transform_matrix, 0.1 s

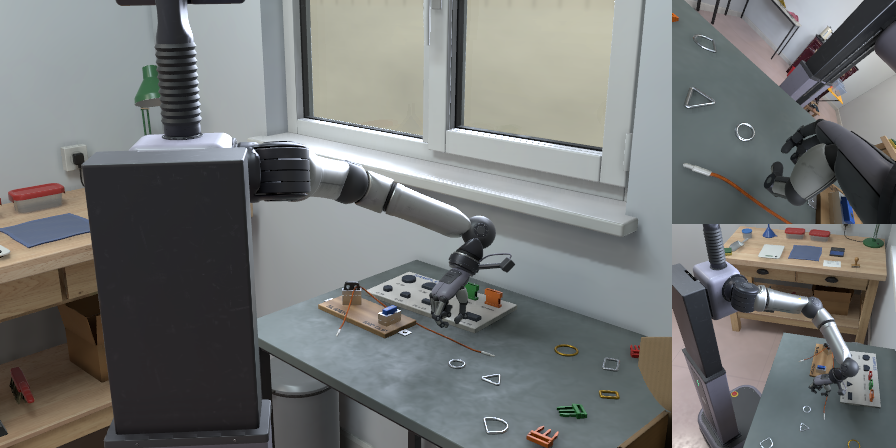R 190 -489 55, -10 -5 -99, -51 86 0, 8, tips 15 25 90, 15 54 92, 5 36 62, -8 34 55. Base. Camera -1234 -214 742, 95 -3 -31, -4 -100 -2
matrix: -0.854 -0.510 -0.100 0.190 -0.507 0.860 -0.054 -0.489 0.114 0.005 -0.993 0.055; gripper: 0.008; thumb: 0.015 0.025 0.090; index: 0.015 0.054 0.092; middle: 0.005 0.036 0.062; ring: -0.008 0.034 0.055
base: 0.000 0.000 0.000

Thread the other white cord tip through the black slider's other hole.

matrix: -0.768 -0.638 -0.058 0.173 -0.636 0.770 -0.048 -0.530 0.075 0.000 -0.997 0.038; thumb: 0.015 0.024 0.090
